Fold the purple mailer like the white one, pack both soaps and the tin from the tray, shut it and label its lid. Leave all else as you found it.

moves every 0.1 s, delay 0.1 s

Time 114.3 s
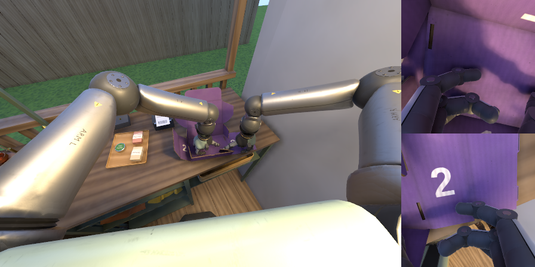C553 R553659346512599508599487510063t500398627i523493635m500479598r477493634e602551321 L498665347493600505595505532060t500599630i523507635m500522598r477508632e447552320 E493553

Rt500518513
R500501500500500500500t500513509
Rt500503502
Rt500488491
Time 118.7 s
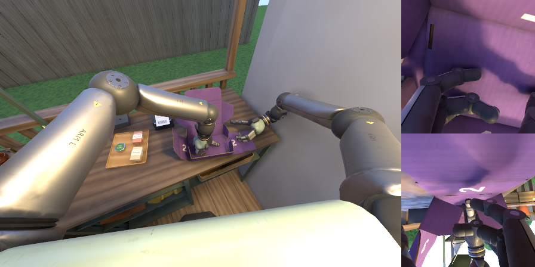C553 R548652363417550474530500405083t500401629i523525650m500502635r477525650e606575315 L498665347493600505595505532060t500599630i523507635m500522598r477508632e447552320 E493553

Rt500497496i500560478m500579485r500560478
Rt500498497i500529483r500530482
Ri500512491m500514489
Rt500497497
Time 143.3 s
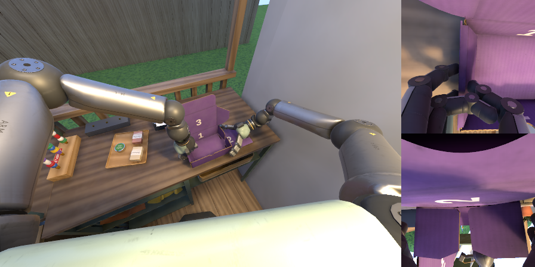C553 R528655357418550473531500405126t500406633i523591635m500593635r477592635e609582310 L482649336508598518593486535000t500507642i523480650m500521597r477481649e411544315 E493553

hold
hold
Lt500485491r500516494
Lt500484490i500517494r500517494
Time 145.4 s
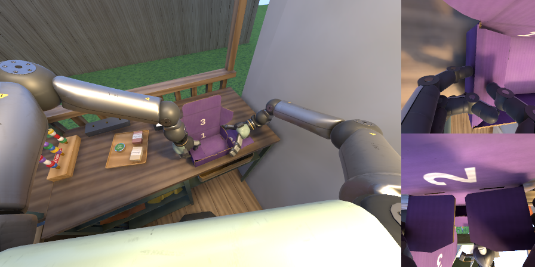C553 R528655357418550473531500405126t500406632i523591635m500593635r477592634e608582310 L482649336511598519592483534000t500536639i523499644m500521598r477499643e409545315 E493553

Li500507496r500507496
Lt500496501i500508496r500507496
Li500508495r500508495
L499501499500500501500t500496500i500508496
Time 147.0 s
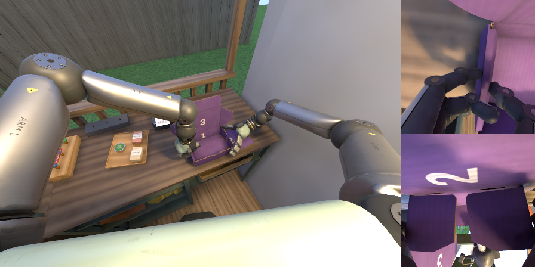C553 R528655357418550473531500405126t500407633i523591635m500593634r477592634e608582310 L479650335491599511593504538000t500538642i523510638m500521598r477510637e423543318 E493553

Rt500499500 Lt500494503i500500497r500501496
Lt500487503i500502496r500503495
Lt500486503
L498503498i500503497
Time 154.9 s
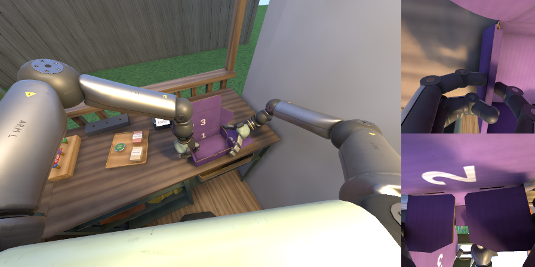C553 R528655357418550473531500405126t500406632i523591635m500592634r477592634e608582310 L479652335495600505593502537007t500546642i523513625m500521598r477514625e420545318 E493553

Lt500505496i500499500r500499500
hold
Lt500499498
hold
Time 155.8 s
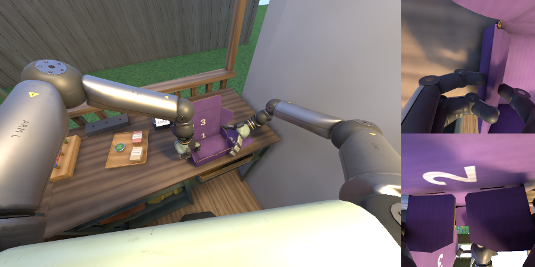C553 R528655357418550473531500405126t500406632i523591635m500592634r477592634e608582310 L479653334494600505593504537012t500551638i523512625m500521598r477513625e421546318 E493553

hold
Rt500501500
hold
Lt500486503i500502500r500502500
Lt500477502i500503500r500503500
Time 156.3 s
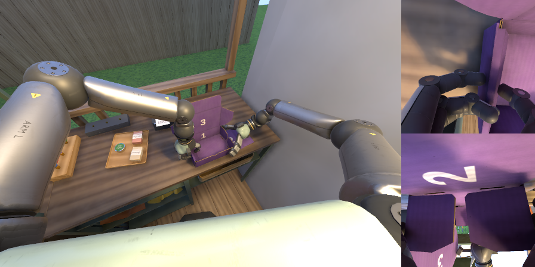C553 R528655357418550473531500405126t500406632i523591635m500592634r477592634e608582310 L479654334494600505593504537012t500550637i523512625m500521598r477513625e421547318 E493553

Li500504499r500504499
Li500505498r500505498
Lt500483498i500507495r500507495
Li500508492r500508492
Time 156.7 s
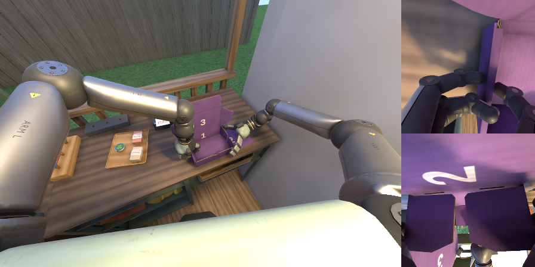C553 R528655357418550473531500405126t500406632i523591635m500592634r477592634e608582310 L479653335495600505593503537005t500544641i523511627m500521598r477512627e420546318 E493553

Li500509490r500509490
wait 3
Lt500484499i500503497r500503497
Lt500483499i500504495r500504495
Li500505494r500505494
Li500507492r500507492
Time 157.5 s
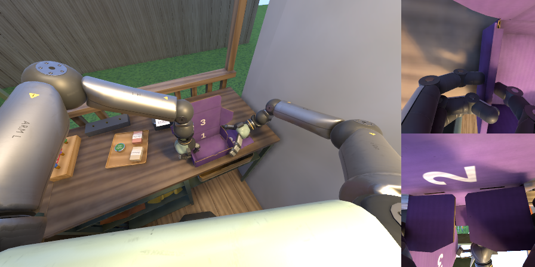C553 R528655357418550473531500405126t500406632i523591635m500592634r477592634e608582310 L479654335495600505593502537005t500544641i523511627m500521598r477512627e420546318 E493553

Li500510490r500510490
Li500510489r500511489
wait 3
L498502499
L498500499
L498499499
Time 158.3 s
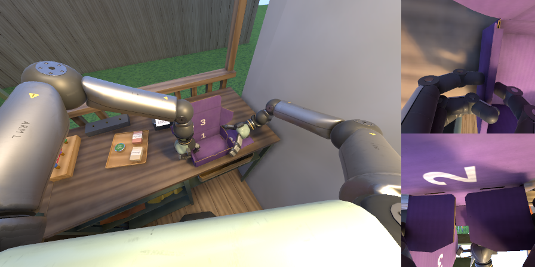C553 R528655357418550473531500405126t500406632i523591635m500592634r477592634e608582310 L479654334495600505593502537005t500544641i523511626m500521598r477512626e420546318 E493553

L499499499
hold
L499500498
hold
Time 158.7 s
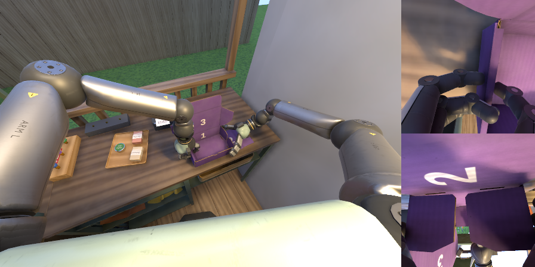C553 R528655357418550473531500405126t500406632i523591635m500592634r477592634e608582310 L479653334495600505593503537005t500544641i523511625m500521598r477512626e420546318 E493553

L499501499
hold
hold
L499502499
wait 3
Lt500485498i500504498r500504497
Lt500484498i500506497r500505496
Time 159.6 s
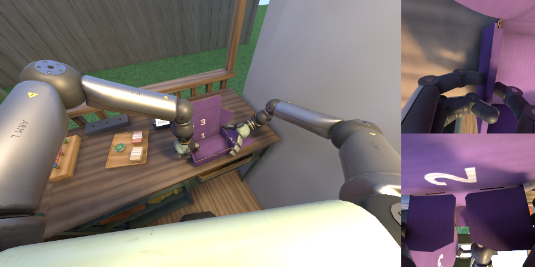C553 R528655357418550473531500405126t500406632i523591635m500592634r477592634e608582310 L479653334495600505593503537005t500544641i523511625m500521598r477512626e420546318 E493553

Li500508496r500507494
Li500509494r500509492
Lt500485498i500510492r500510490
Li500510490r500511489
Li500511489
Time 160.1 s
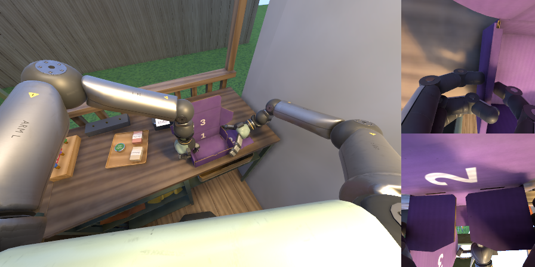C553 R528655357418550473531500405126t500406632i523591635m500592634r477592634e608582310 L479653334494600505593503537005t500544642i523511627m500521598r477512627e420546318 E493553

hold
hold
L499502499501500498500
L499502499502500496500
L499502499502500495500
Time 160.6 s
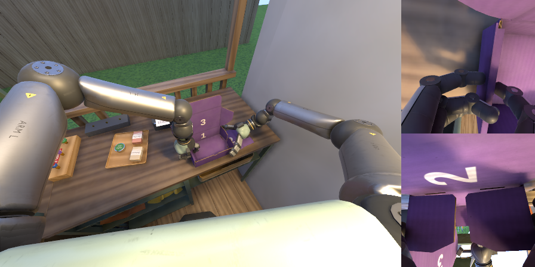C553 R528655357418550473531500405126t500406632i523591635m500592634r477592634e608582310 L479653334497600506593500537006t500545642i523512626m500521598r477513626e419546318 E493553

L499502499502500495500
L499502499502500496500
L500502499502500496500
Rm500501500 L500502500502500495500
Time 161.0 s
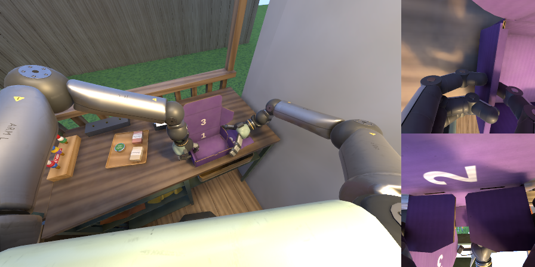C553 R528655357418550473531500405126t500406632i523591635m500592634r477592634e608582310 L479654334505599510592492537006t500545642i523513625m500521598r477514625e413548316 E493553

L499502500502500495500
L499502499502500495500
L499502499502500495500
hold
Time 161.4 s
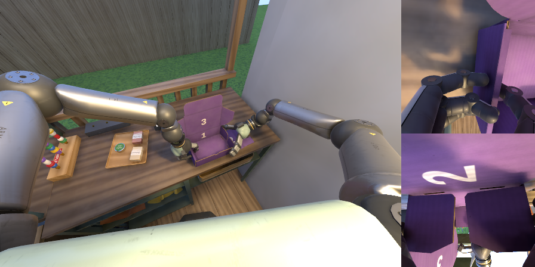C553 R528655357418550473531500405126t500406632i523591635m500594634r477592634e608582310 L479654334514598513591482537006t500545642i523514623m500521598r477515624e406549314 E493553

Rt500501501m500499501
hold
Rm500498501
Lt500494500i500495507m500499508r500495507
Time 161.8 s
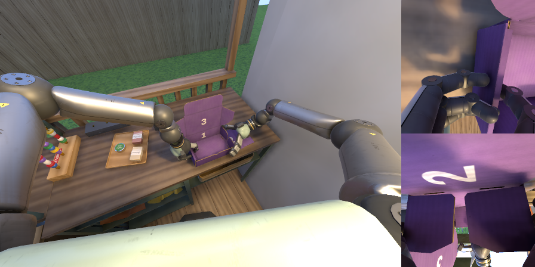C553 R528655357418550473531500405126t500405632i523591635m500594634r477592634e608582310 L479654334515598513591481537006t500545642i523515623m500521598r477515623e404550313 E493553

Lt500484499i500489510m500494512r500489510
Li500488510m500494512r500488510
Li500487509m500492511r500487509
Rm500500499 Lt500489498i500489508m500492511r500488508
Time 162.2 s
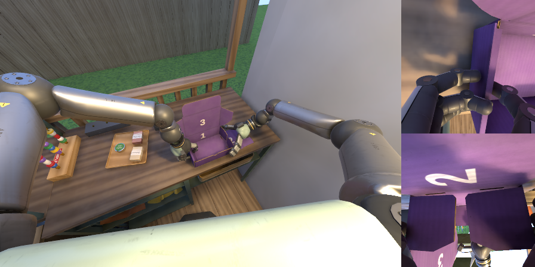C553 R528655357418550473531500405126t500406633i523591635m500592635r477592634e608582310 L480654335515598513591481537002t500537642i523505633m500517607r477505633e404550313 E493553

Lt500489498i500496505m500492511r500495505
Lt500489497i500499503m500491510r500499503
Lt500490497i500500503m500491511r500501503
Rm500502499 Li500499503m500491510r500500503
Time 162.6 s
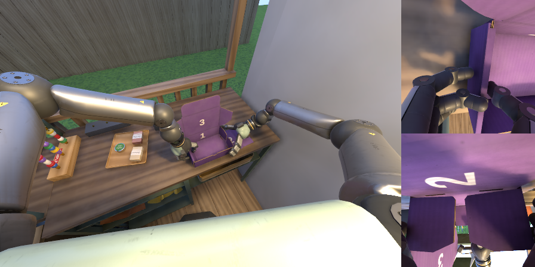C553 R528655357418550473531500405126t500406633i523591635m500590635r477592634e608582310 L480653335516598514591480537001t500532642i523498639m500513610r477498640e404549313 E493553

hold
hold
hold
L496506497502500496500
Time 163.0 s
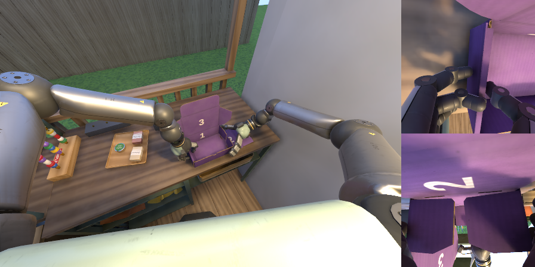C553 R528655357418550473531500405126t500406633i523591635m500592635r477592634e608582310 L480653335516598514591480537001t500531642i523497642m500512610r477497642e404549313 E493553

L496506497504500491500
L495505497505501489500
L495505497505501488500e469507483
L496505498505500488500e469509481
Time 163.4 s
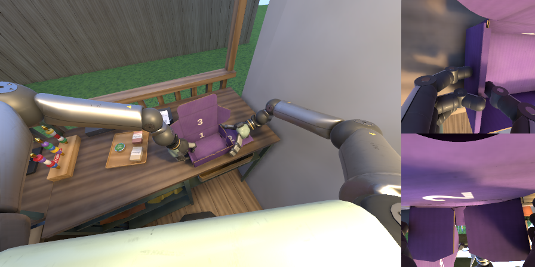C553 R528655357418550473531500405126t500406633i523591635m500592635r477592634e608582310 L480653335529594519588466534001t500530642i523497642m500511611r477497642e395552309 E493553

L497504498505500489500
L497504498503500493500i500497504m500500505r500496504
Li500499503m500501504r500498503
Lm500502504r500499503
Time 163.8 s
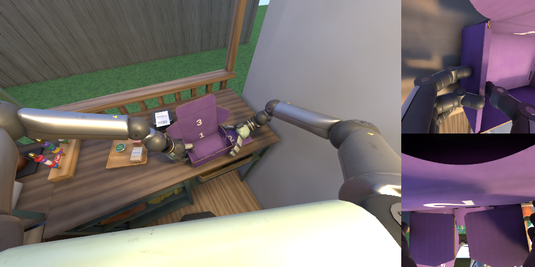C553 R528656357418550473531500405126t500406633i523591635m500592635r477592634e608583310 L480654335541588524582453533000t500529642i523494644m500511613r477494645e385558302 E493553

L499503499i500499503m500500505r500499502
Lm500498506r500499500
Lm500496507r500500499
Li500500499m500490510
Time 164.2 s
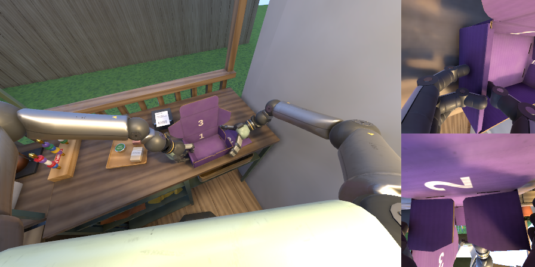C553 R528656357418550473531500405126t500406633i523591635m500592635r477592634e608583310 L480654335541588524582453533000t500530642i523493648m500514613r477493647e385558302 E493553

Lm500490510
Li500499498m500490510
Li500499498m500490510
Li500499498m500490510r500501500
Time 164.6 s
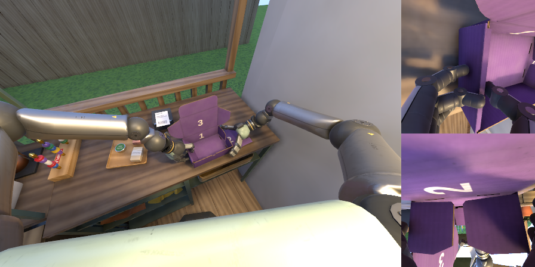C553 R528656357418550473531501405126t500406633i523591635m500592635r477592634e608583310 L480654335541588524582453532000t500529642i523492647m500512614r477493646e385558302 E493553

Li500501499m500490510r500502500
Li500502500m500490510r500503500
hold
hold
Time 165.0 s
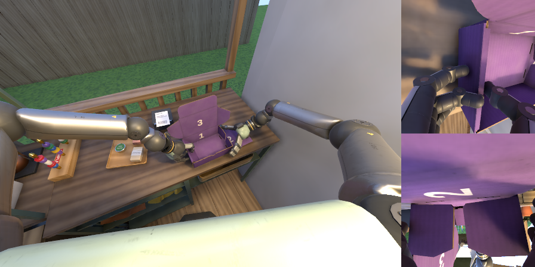C553 R528656357418550473531500405126t500406633i523591635m500592635r477592634e608583310 L480653335541588524582453532001t500529642i523492646m500510614r477493647e385558302 E493553

hold
L498506499i500502500m500507489r500501498
Li500503500r500502497
Li500504500
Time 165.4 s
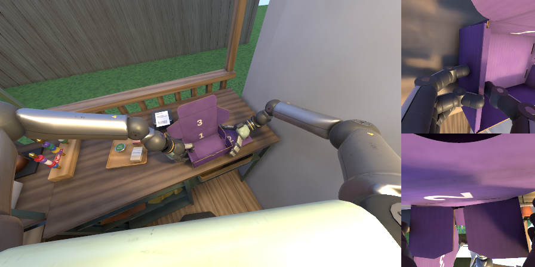C553 R528656357418550473531500405126t500406633i523591635m500592635r477592634e608583310 L480654335541588524582453533000t500529642i523493646m500512611r477493646e385558302 E493553

Li500504499r500501498
Li500503499r500501500
Li500501498r500501501
Lr500501502
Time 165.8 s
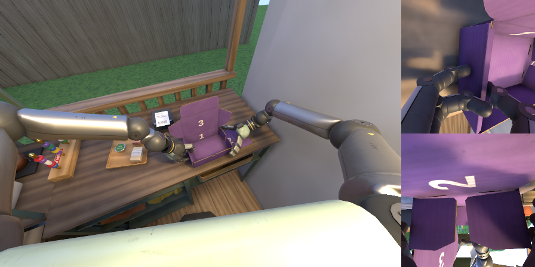C553 R528656357418550473531500405126t500406633i523591635m500592635r477592634e608583310 L480654335541588524582453533000t500529641i523494645m500517604r477494645e385558302 E493553

hold
Li500499501r500499501
hold
Li500498502
Li500499502
Lt500510501i500500501r500501499
Lt500519501i500502500r500502499
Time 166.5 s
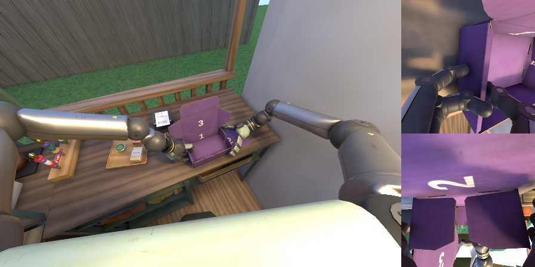C553 R528656357418550473531500405126t500406633i523591635m500592635r477592634e608583310 L480654335541588524582453533000t500529641i523492647m500517604r477492646e385558302 E493553

Lt500527500i500503498r500503499
Lt500525498i500502498r500503499
Lt500516498i500501499
Lt500499500r500501500
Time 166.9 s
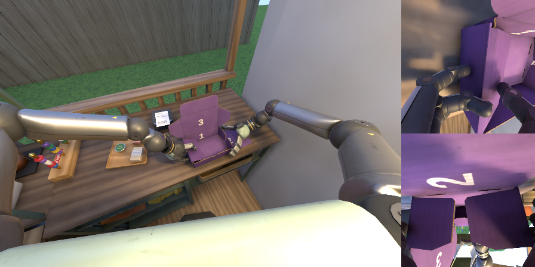C553 R528656357418550473531500405126t500406633i523591635m500592635r477592634e608583310 L480655335541588524582453533020t500554642i523494646m500517604r477495645e385558302 E493553

Lt500480501r500499500
Lt500471499r500498501
Rt500499500 Lt500469496i500499499r500497501
Lt500470494
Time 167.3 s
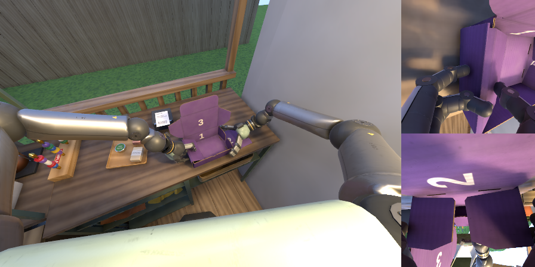C553 R528656357418550473531500405126t500406633i523591635m500592635r477592634e608583310 L480654335541588524582453533008t500543642i523493646m500517604r477493646e385558302 E493553

Lt500472492i500501498
Rt500501500 Lt500479495i500504498r500503500
Lt500492499i500507498r500505499
hold
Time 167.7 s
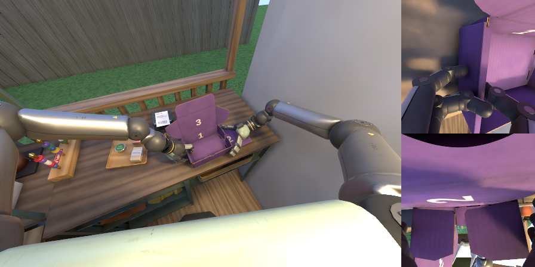C553 R528656357418550473531500405126t500406633i523591635m500592635r477592634e608583310 L480654335540588524582454533000t500523639i523491645m500517603r477491647e385558302 E493553

Lt500526503i500513493m500496508r500510494
Lt500529502i500514492m500493511r500511494
Lt500529501i500511494m500492511r500509495
Lt500526497i500508495m500493509r500506497
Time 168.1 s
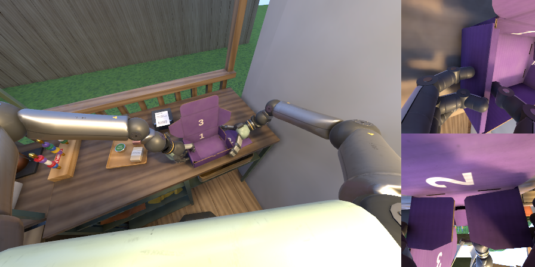C553 R528656357418550473531500405126t500406632i523591635m500592635r477592634e608583310 L480655335540588524582454533014t500544643i523501640m500513611r477499642e385558302 E493553

Lt500512498i500507496m500495508r500504498
Lt500494500i500508495
Lt500481501i500507495m500498506
Lt500469498m500498505
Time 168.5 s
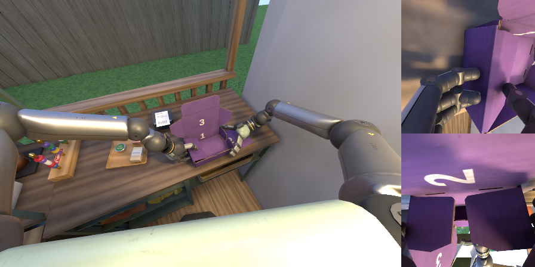C553 R528656357418550473531500405126t500406632i523591635m500592635r477592634e608583310 L480655335540588524582453533032t500557642i523506638m500507620r477504640e385558302 E493553

Lt500468496i500506496m500498505
Lt500469493m500498505
Lt500472492m500497505
Lt500477494m500497505r500502498
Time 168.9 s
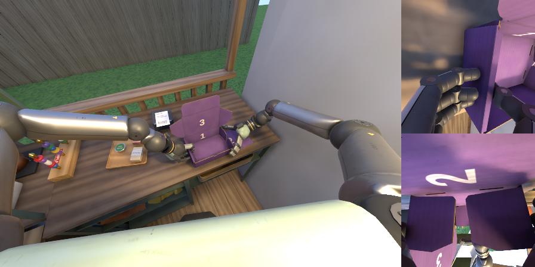C553 R528656357418550473531500405126t500406632i523591635m500592635r477592634e608583310 L480655335540588524582454533011t500534641i523506637m500505627r477504640e385558302 E493553

Lt500482496m500497505r500505497
L500502498500500501500t500498503i500487508m500478517r500492505
L501501499499501503500t500490501i500491507m500482515r500496504
L502501499498501505500t500483497i500496504m500489509r500500501
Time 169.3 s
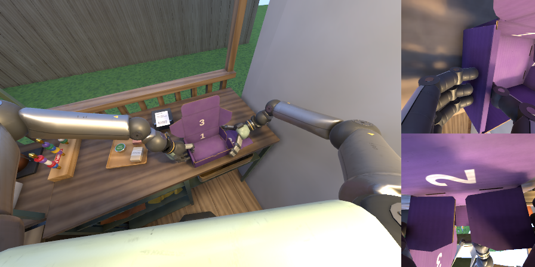C553 R528656357418550473531500405126t500406632i523591635m500592635r477592634e608583310 L480654335539589524583455533021t500532643i523501641m500493639r477500642e386558303 E493553

L503502500498500507500t500486497i500501500r500505498
L503502500498499507500t500491499i500503500m500502500r500505499
L504502500498499507500t500496500i500500501m500500501r500503500
L504503500498499507500t500499501i500499502m500498501r500503500
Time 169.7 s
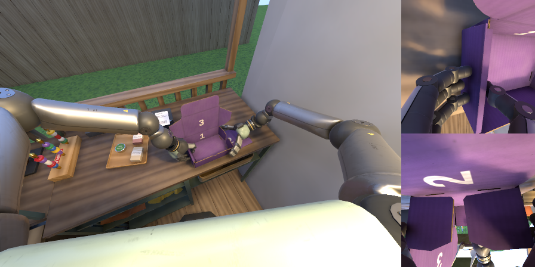C553 R528656357418550473531500405126t500406632i523591635m500592635r477592634e608583310 L481654335530593521587464534021t500527643i523496644m500488644r477497645e393555307 E493553

L505504501498499507500t500501501i500498502m500497501r500502500
L505505501498499507500t500502501i500498502m500497501
L504506500498499507500i500498501r500501500
Rt500501501 L503507500498499507500t500502500i500500499m500498501
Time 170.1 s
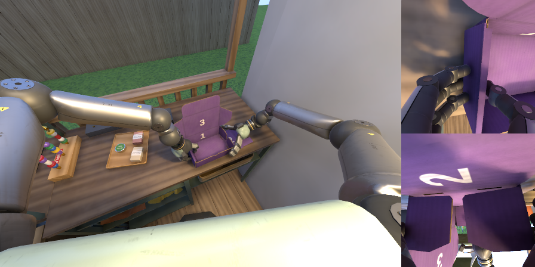C553 R528656357417550474531500405126t500405632i523591635m500592635r477592634e608583310 L482655335520596518590474536027t500529645i523494647m500485646r477496645e402552312 E493553

L503507500498499507500i500500499r500501500
L503507500498499507500i500499500r500501500
Rt500502502 L503507500498499507500m500499500
Rt500503502 L503506500498499507500
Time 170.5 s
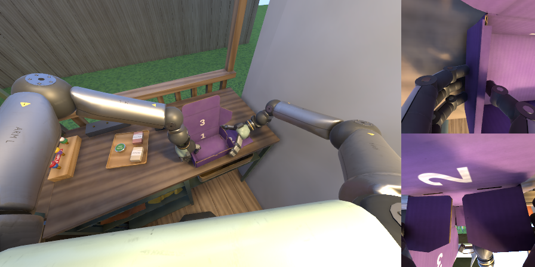C553 R528656357417550474531500405126t500404631i523591635m500592635r477592634e608583310 L483657336510598516591485538030t500532645i523492646m500484646r477494646e411552316 E493553

L503506499498499507500r500502500
Rt500503502 L503507500499499507500t500500501
L503507500499499505500
L503507499500499504500
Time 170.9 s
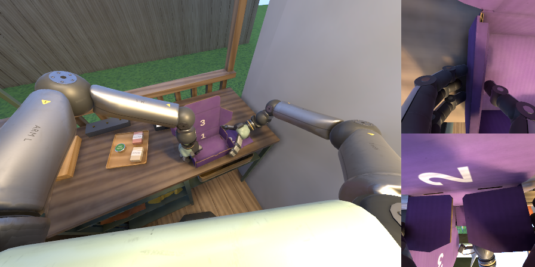C553 R528656357417550474531500405126t500405632i523591635m500592635r477592634e608583310 L484659336499599513592496539032t500532645i523491647m500483646r477492648e421552318 E493553

Rt500503502 L503508500500499503500t500499500
Rm500501500 L503507500500500503500
hold
Rm500501500
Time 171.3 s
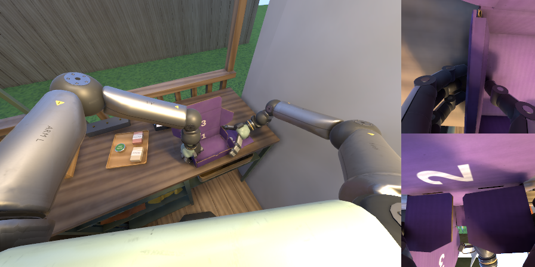C553 R528656357417550474531500405126t500406632i523591635m500593634r477592634e608583310 L485661336494599513592500539032t500533645i523490647m500483646r477492648e427553319 E493553

Rt500502502
hold
Rm500499501 Lt500495499i500503500m500502500r500510496
Rm500498501 Lt500485496i500509497m500507498r500517492
Lt500475492i500515494m500512496r500522488
Rm500497501 Lt500471489i500517492m500513495r500525486
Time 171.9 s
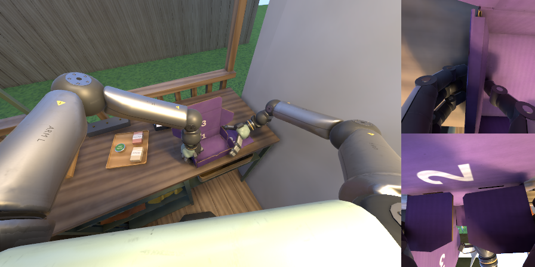C553 R528656357417550473531501405126t500406633i523591635m500594634r477592634e608583310 L485661336494599513592501539026t500531645i523491647m500487645r477493647e427553319 E493553

Rm500498501 L501501500500499499500r500524486
Rt500502501 Lt500474490i500517493m500507498r500526486
Li500514495m500506499
Lm500504499r500524486
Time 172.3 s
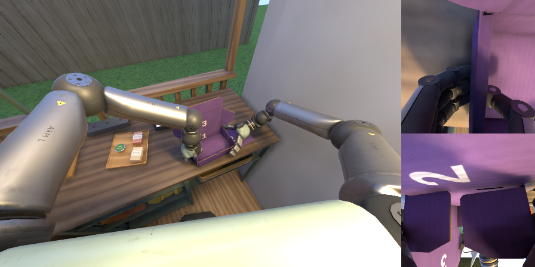C553 R528655357417550474530501405126t500405632i523591635m500592635r477592634e608583310 L485662336494599512592501540005t500520642i523497646m500497642r477500645e427553319 E493553

Li500514494
R498501498 Lr500524485
hold
Rt500504503
Rm500501500 Li500513494m500502499r500525484
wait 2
Rt500505504 Li500512495r500525483
Rm500499501
hold
Rt500505504 Li500511495m500502500r500526482
Rm500498501 Lt500487495i500507497m500501500r500517490
Rt500505504 Lt500498500i500501500m500501500r500503499
